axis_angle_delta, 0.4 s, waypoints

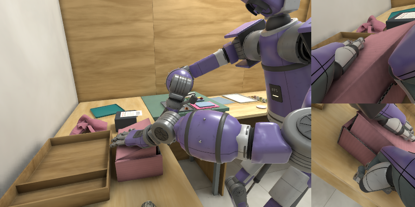R 466 4 53, -30 -4 -95, 94 14 -30, 0, tips 35 65 102, 20 42 63, 5 40 64, -9 38 59. L 594 18 39, -1 -38 -92, -85 49 -20, 30, tips 55 -104 74, 27 -144 96, 5 -153 101, -18 -144 99. Base. Camera 598 545 387, -13 -94 -30, -99 15 -4

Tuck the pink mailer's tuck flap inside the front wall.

right position: -3.2 -4.5 1.8; rotation: 0.05 -0.99 -0.10 9.3; thumb: 0.0 0.0 0.0; index: 0.0 0.0 0.0; middle: 0.0 0.0 0.0; ring: 0.0 0.0 0.0
left position: 1.1 -0.1 -2.1; rotation: -0.02 -1.00 -0.01 15.8; gripper: 2.9; thumb: 0.1 0.0 0.0; index: 0.0 0.3 0.3; middle: 0.0 0.0 0.1; ring: 0.0 -0.1 -0.2
base: 0.0 0.0 0.0
